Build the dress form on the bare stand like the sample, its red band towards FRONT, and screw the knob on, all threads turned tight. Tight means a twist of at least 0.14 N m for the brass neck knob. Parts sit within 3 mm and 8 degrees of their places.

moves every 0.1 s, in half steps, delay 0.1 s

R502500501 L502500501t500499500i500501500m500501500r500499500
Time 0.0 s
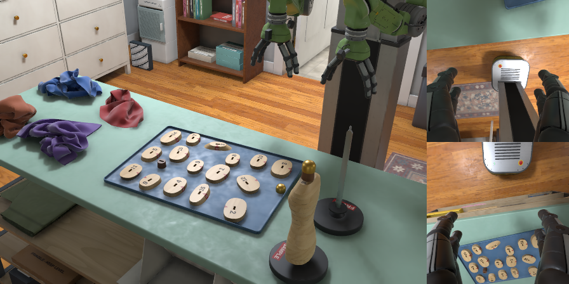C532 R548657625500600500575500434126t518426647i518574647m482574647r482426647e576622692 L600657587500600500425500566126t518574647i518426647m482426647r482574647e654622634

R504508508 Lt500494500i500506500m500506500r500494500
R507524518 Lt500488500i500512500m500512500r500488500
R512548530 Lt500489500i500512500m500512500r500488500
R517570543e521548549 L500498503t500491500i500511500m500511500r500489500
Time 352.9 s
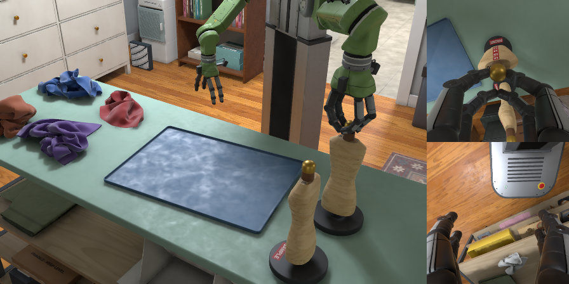C532 R492726715500600500550500414126t518426647i518574647m482574647r482426647e535609750 L574640494500600500557500418021t518518646i518481646m482494642r482506642e568587570

L497500520500612500500
L501500518500600500500t500486495i501520492m500506497r500494497
L503500515500578500500t500487495i501520492
L503500510499548502500i501520492m500505497
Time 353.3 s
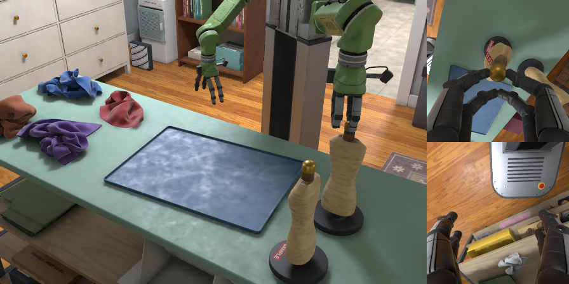C532 R492726715500600500550500414126t518426647i518574647m482574647r482426647e535609750 L574640498501600500478500402021t518518646i518481647m482494642r482506642e567592573

L502498507502522501500i501519493m500505498r500495498
hold
L500500503500500500500i501520492m500506497r500494497
hold
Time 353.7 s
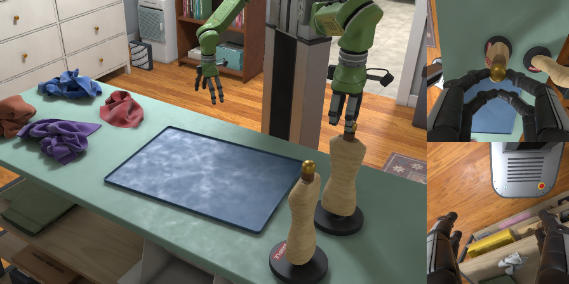C532 R492726715500600500550500414126t518426647i518574647m482574647r482426647e535609750 L574640499500600501456501410021t518519646i518481646m482494643r482506642e567593573

hold
Re504506505 L500498503
hold
hold
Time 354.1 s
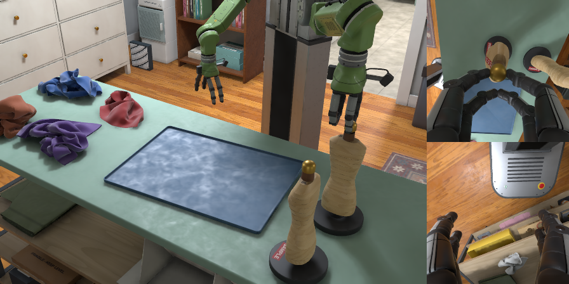C532 R492726715500600500550500414126t518426647i518574647m482574647r482426647e536610750 L574640499500600500457500410021t518519646i518481646m482494642r482506642e567594574

hold
Lt500492497i501512496m500504498r500497498
L500500503500498500500t500499500i500502500m500501500r500499500
Lt500501500i500499500m500499500r500501500
L500500503500494500500t500501500i500499500m500498500r500501500
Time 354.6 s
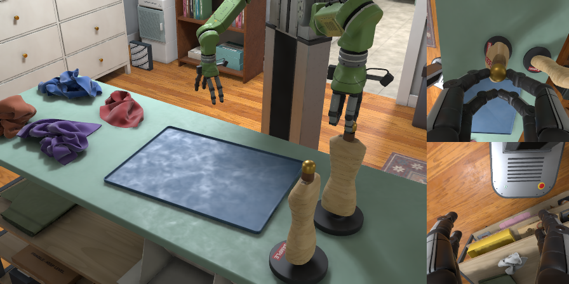C532 R492726715500600500550500414126t518426647i518574647m482574647r482426647e536610750 L574640499500600500457500410023t518519647i518481647m482494642r482507642e567594574

L498500499500476500500t500502500i500498500m500498500r500502500
L498498493500452500500t500502500i500498500m500497500r500503500
L499496489500420500500t500506500i500495500m500489502r500511502
L500498487500396500500t500504500i500496500m500487503r500513503
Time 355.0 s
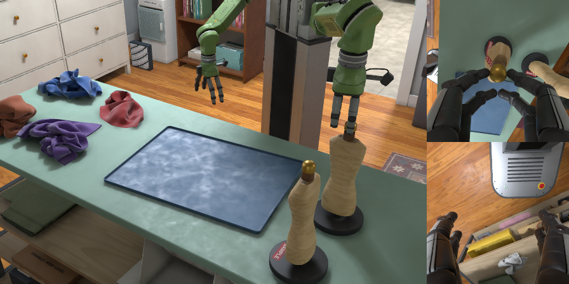C532 R492726715500600500550500414126t518426647i518574647m482574647r482426647e536610750 L574640498500600500475500403027t518522647i518479647m482491643r482509643e567593573

L503498487500390500500t500502500m500488503r500512503
L507496488498388499500t500499500i500499500m500492502r500508502
L511496489498386499500
L513496490498386499500m500497501r500503501
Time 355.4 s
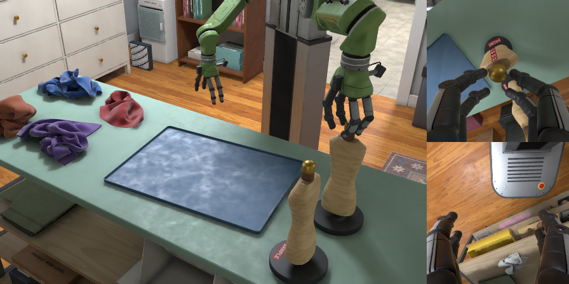C532 R492726715500600500550500414126t518426647i518574647m482574647r482426647e536610750 L574640494500600501554500416035t518526647i518475647m482478646r482522646e568587570

L515498494500386500500
L517498498500386500500
L519498502498386499500
L519496505498388499500e509496502
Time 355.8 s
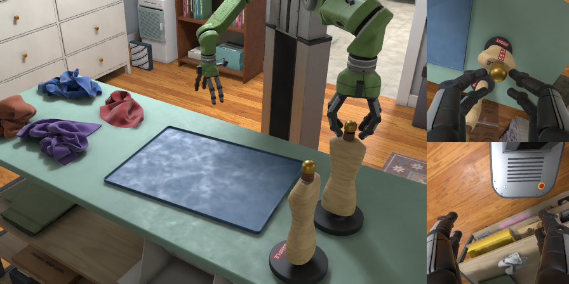C532 R492726715500600500550500414126t518426647i518574647m482574647r482426647e536610750 L578640492500600501599500487034t518525647i518475647m482475647r482525647e569581568

L517496508500386500500e509500505
L515498514500386500500
L512498517500386500500
L509498517500388500500
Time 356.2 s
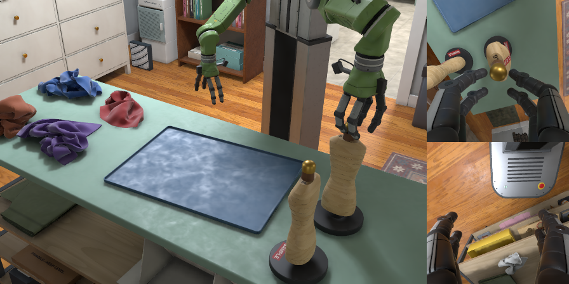C532 R492726715500600500550500414126t518426647i518574647m482574647r482426647e536610750 L581640493500600500574500567034t518525647i518475647m482475647r482525647e571581570

L507498518500388500500
L503498522500386500500
L499498522500386500500e498504519
L494498521500386500500e499506514
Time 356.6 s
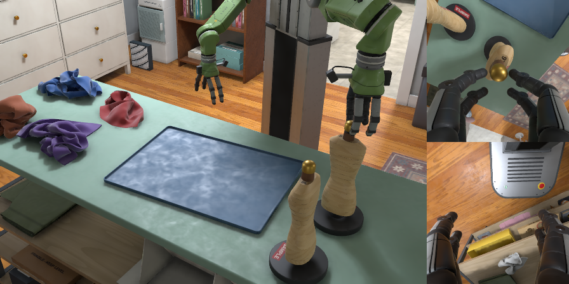C532 R492726715500600500550500414126t518426647i518574647m482574647r482426647e536610750 L583640497500600500497500600034t518525647i518475647m482475647r482525647e572581573

Re502506504 L491498518500386500500
L489498517500388500500
L486500515500386500500
L483498509500386500500e492494504
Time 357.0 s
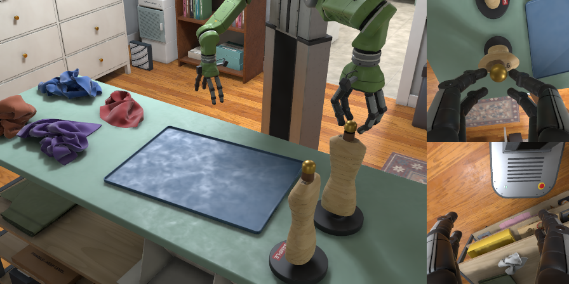C532 R492726715500600500550500414126t518426647i518574647m482574647r482426647e536611750 L581640500500600500422500563034t518525647i518475647m482475647r482525647e571582577

L482498507502386501500e492498501
L483498502500390500500e492500497
L486498499500412500500e492498497
L490498500500436500500
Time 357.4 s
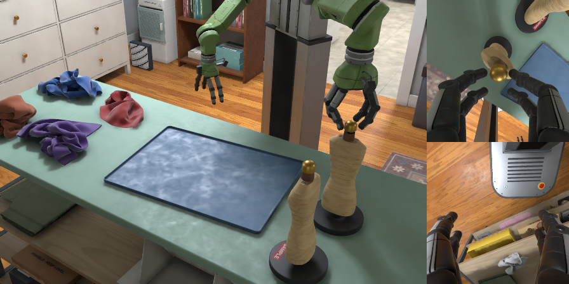C532 R492726715500600500550500414126t518426647i518574647m482574647r482426647e536611750 L577640501500600500402500482034t518525647i518475647m482475647r482525647e569581578

L494496501500466500500
hold
L500498503500498500500
hold
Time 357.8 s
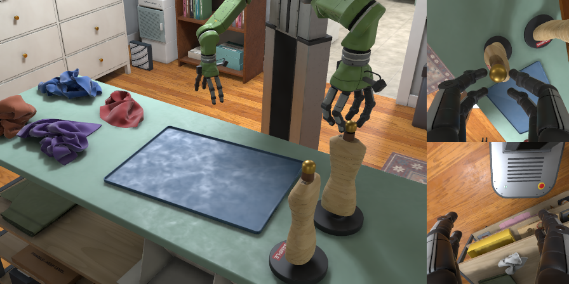C532 R492726715500600500550500414126t518426647i518574647m482574647r482426647e536611750 L576640501500600500412500453034t518525647i518475647m482475647r482525647e568580577

hold
L500498503500502500500t500496500i500503500m500503500r500497500
Lt500494500i500506500m500505500r500495500
Lt500494500m500505500r500495500
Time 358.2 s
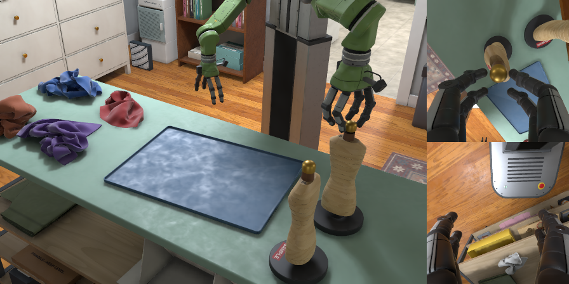C532 R492726715500600500550500414126t518426647i518574647m482574647r482426647e536611750 L576640501500600500412500453033t518524647i518475647m482476647r482524647e568580577

L499498504500502500500t500494500i500506500m500505500r500495500
Lt500499500i500505500m500505500r500495500
L500498503500506500500t500490496i500513495m500512496r500488496
L504498505500524500500t500482492i500525489m500523490r500478490
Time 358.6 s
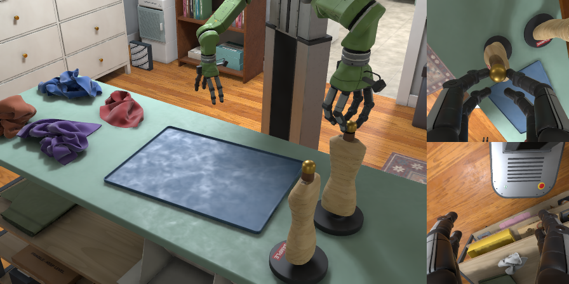C532 R492726715500600500550500414126t518426647i518574647m482574647r482426647e536611750 L576640501500600500411500454023t518519648i518480647m482482647r482518647e568580577

L508498506500550500500t500480491i500528486m500523488r500477488
L514496505499580502500t500483493i500524489m500512494r500488494
L518496503499602502500t500485494i500521491m500506497r500493497
Re499498502 L517496501498610499500t500486495i500520492m500505498r500495498e509520495
